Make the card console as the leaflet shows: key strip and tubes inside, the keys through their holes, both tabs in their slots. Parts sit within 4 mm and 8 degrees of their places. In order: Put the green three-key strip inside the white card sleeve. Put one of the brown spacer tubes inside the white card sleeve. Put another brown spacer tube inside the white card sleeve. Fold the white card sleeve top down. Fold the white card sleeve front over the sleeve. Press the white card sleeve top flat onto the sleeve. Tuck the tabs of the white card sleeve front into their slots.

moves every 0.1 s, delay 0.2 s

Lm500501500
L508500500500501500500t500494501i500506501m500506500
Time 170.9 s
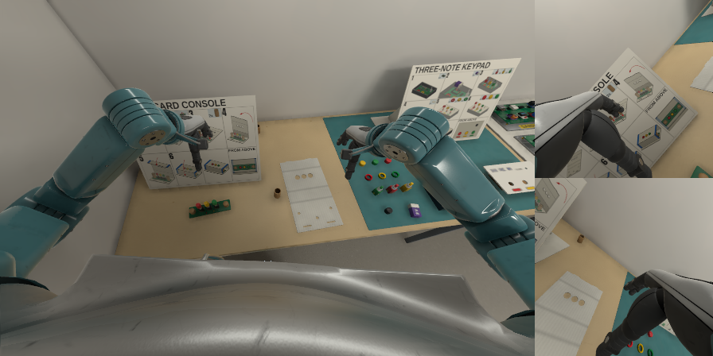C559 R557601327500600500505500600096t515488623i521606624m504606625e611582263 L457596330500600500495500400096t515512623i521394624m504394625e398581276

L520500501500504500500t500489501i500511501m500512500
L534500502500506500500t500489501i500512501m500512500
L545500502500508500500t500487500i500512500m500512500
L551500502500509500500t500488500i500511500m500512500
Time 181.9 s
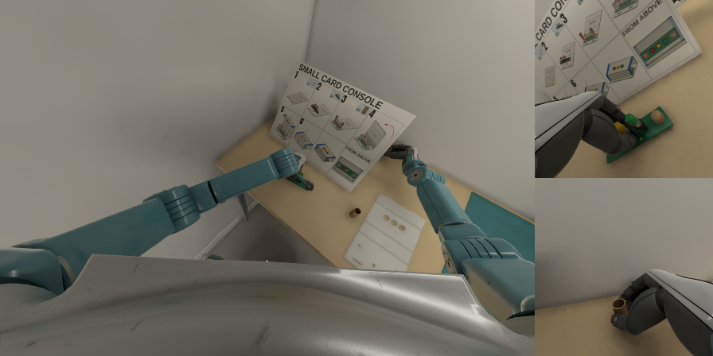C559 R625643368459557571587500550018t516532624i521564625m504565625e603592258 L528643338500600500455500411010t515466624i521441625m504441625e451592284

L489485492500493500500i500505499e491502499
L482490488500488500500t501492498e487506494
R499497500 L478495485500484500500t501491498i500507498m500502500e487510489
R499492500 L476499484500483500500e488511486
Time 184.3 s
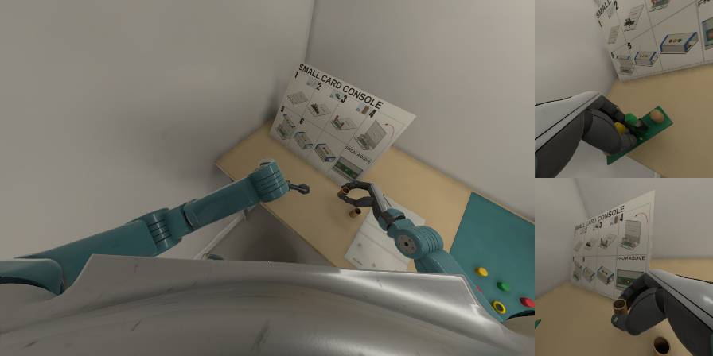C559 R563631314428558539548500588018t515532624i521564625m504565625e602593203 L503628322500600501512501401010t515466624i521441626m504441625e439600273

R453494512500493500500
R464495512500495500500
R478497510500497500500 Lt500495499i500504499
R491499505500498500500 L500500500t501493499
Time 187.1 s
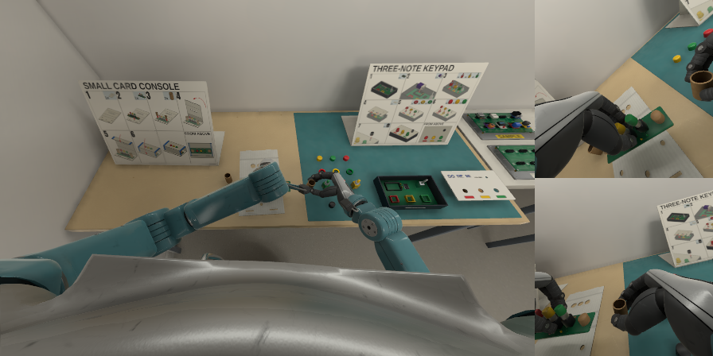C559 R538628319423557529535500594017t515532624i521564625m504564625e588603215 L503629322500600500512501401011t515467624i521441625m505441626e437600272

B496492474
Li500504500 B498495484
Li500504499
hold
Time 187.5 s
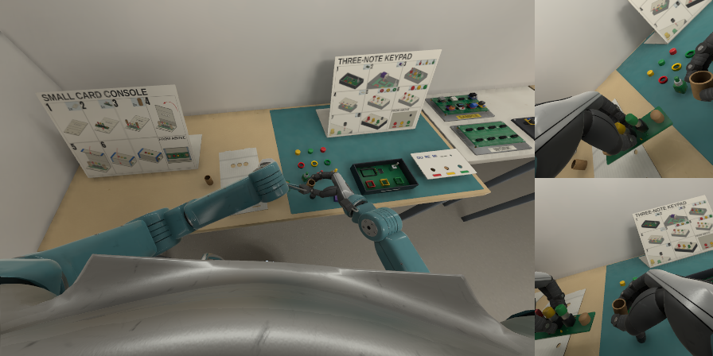C559 R538628319423557529535500594018t515531624i521564625m504564624e588603214 L503628322500600501512501401011t515467624i521441625m504441625e438600273

Lt500496499i500503499
Lt500497499
hold
Lt500498499i499502499
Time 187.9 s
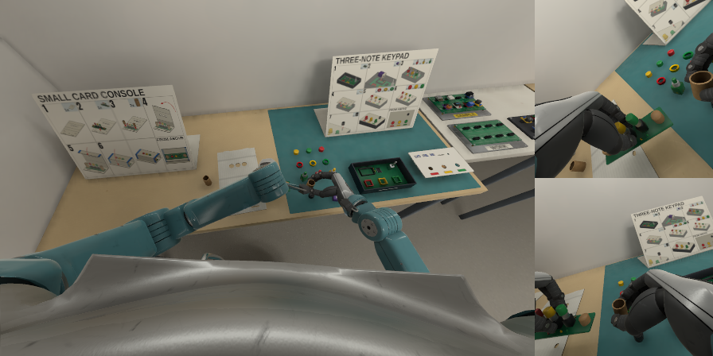C559 R538628319423558529535500594018t515531624i521564625m505564624e589603213 L503629322500600501512501401011t515467625i522441626m504441625e439600273

hold
Lt501497499i500503499
Lt501494499i500504499
Lt501492498i500505498
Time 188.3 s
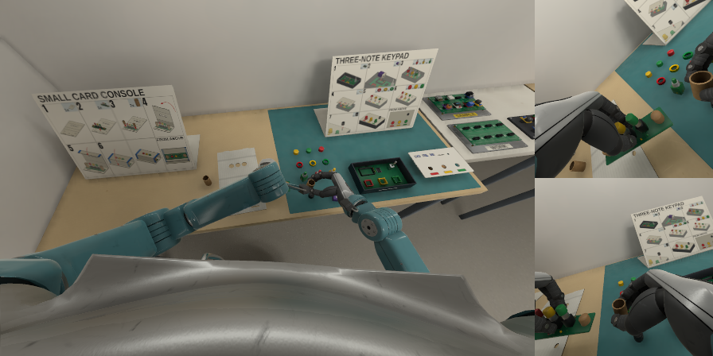C559 R538628319423558529535500594018t515531624i521564625m505564624e588603213 L503629322500600501512501401012t515468624i521441625m504441625e439600273

Li499506498m501502499
L494500498500498500500i500505498
L484500495500495500500t501494499i500505499m500502500
L472500492500492500500
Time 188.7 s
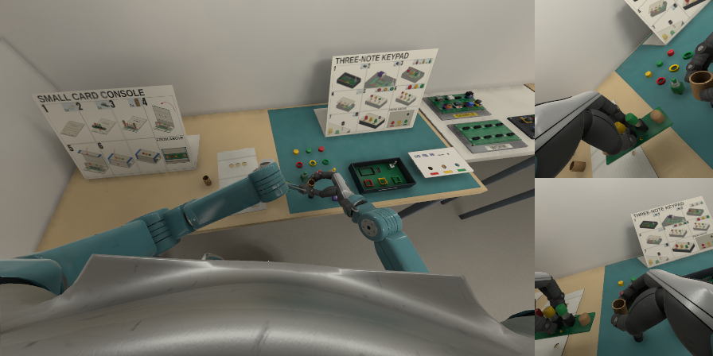C559 R538628319423557529535500594018t515531624i521564625m505564624e588603213 L503628322500600501512501401010t515467624i521441625m504441625e439600273

L463500490500489500500
L460503489500488500500t500495498i499504498m500501499
L461508489499488500500t500496499i499503499e473502484
L470514492499491500500t500497499
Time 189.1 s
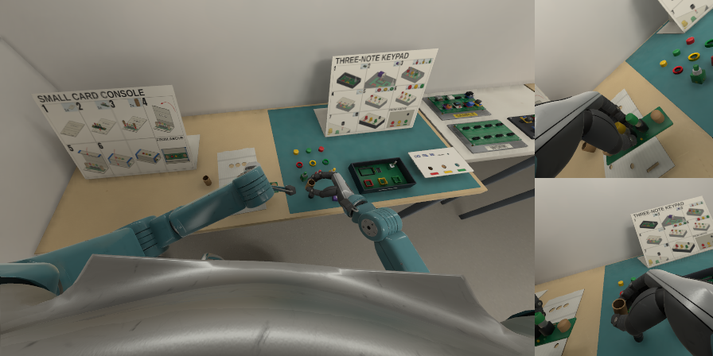C559 R538628319423557529535500594018t515531624i521564625m505564624e589603213 L491629318500600501524501403010t516467625i521441626m504442625e433602269

L481519495500494500500
L491519497500497501500i500503499
L496514499m501500500
L498507500
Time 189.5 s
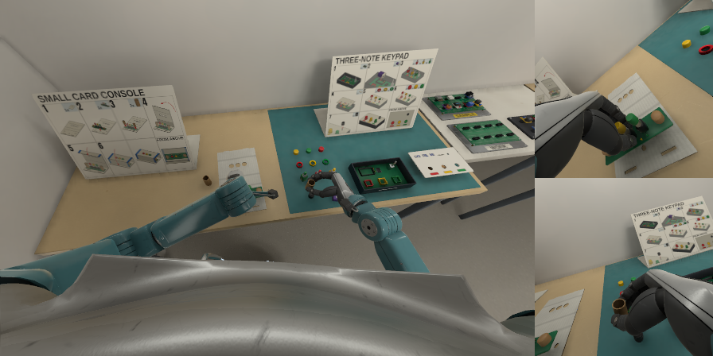C559 R538628319423558529535500594018t515531624i521564625m505564624e589603213 L480635315500600500535500407011t515467624i521441626m504442625e423603263

L499503500
Lt501495499m500501500
Li500503499
hold
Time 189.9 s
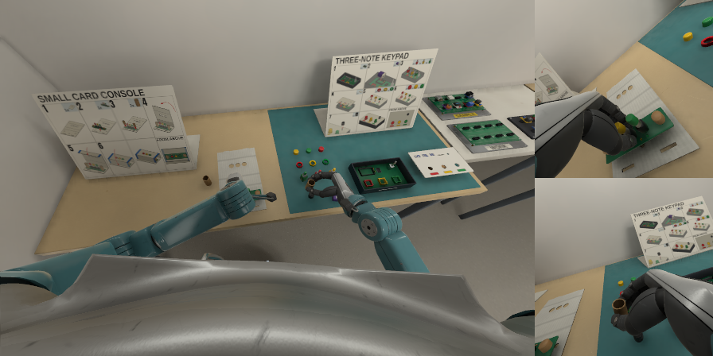C559 R538628319423558529535500594018t515531624i521564625m505564624e588603213 L479638315500600500536500407011t515467624i521441626m505441625e423603261

L500500500
L501503500501500499500t501496499
L501507500502501499500t500497499i500503499
L500509500501501500500
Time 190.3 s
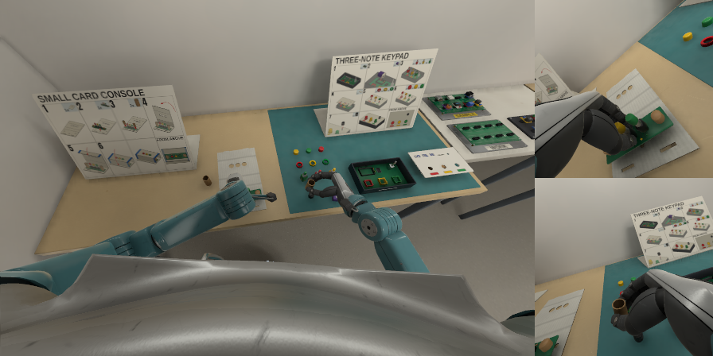C559 R538628319423557529535500594018t515531624i521564625m505564624e588603213 L479638315500600500536500407011t515467624i521441626m505441625e423603261

L500508500
L500506500
L500504500t501496499
L500503499t501495499
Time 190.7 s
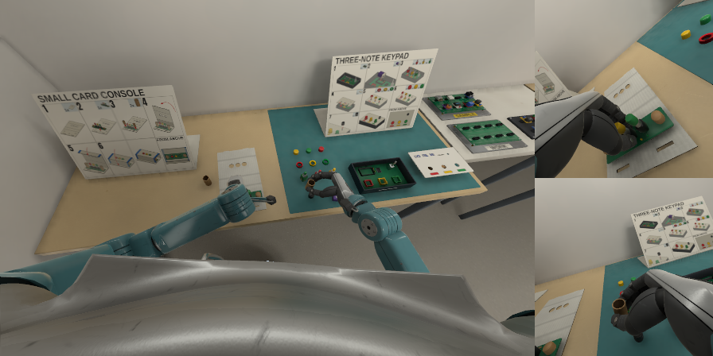C559 R538628319423558529535500594018t515531624i521564625m505564624e588603213 L479641315500600501535501406011t515467624i521441625m505441625e422603260

hold
L500501499
Rt502510497 L500501500
hold
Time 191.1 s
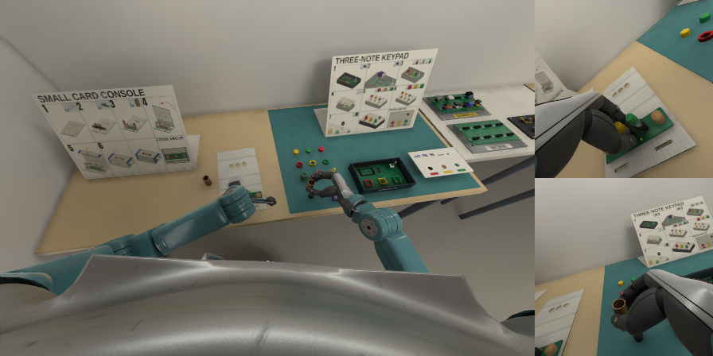C559 R538628319423557529535500594018t515531624i521564625m505564624e588603213 L479642315500600501535501406011t515467624i521441625m505441625e422604259

hold
hold
L500500500t501497500i500502500
Lt500499500i500501500m500501500
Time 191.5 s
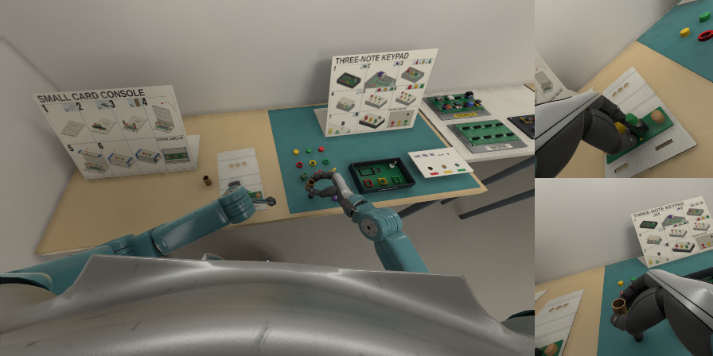C559 R538628319423558529535500594017t516531624i521564625m505564624e588603213 L479643315500600501535501406011t515467624i521441625m505441625e422604259

Lt500501500i500499500m500499500
L500499500t500501500m500498500
Lt500502500i500498500m500497500
Lt500503500i500497500m500497500
Rt499510497m500495498 Lt500506500i500493500m500494500
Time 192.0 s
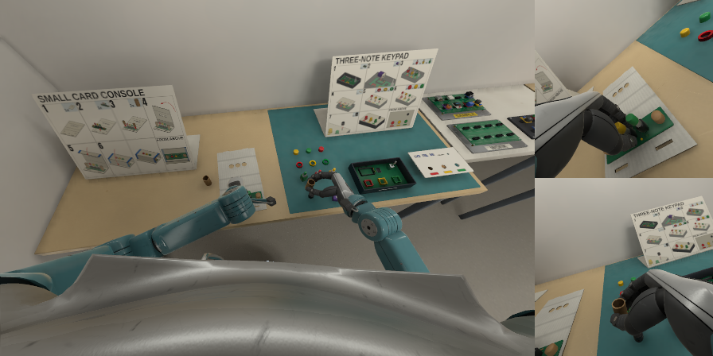C559 R538628319423558529535500594017t517531624i521564625m505564624e588603213 L479643315500600501535501406014t515468625i522440626m505440625e422604259

Lt500507500i500492500m500492500
hold
hold
hold
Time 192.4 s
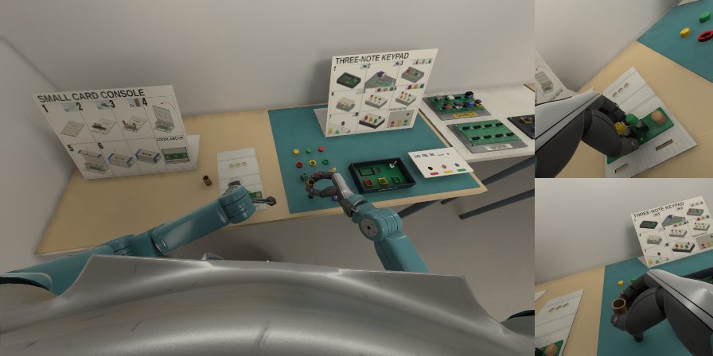C559 R538628319423558529535500594017t516532624i521564625m504564624e588603213 L479643315500600501535501406028t515475625i522432626m505432625e422604259

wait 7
L500499500
L500494500
L500486500
L499477501e499497509
L494472503i500499500m500499500
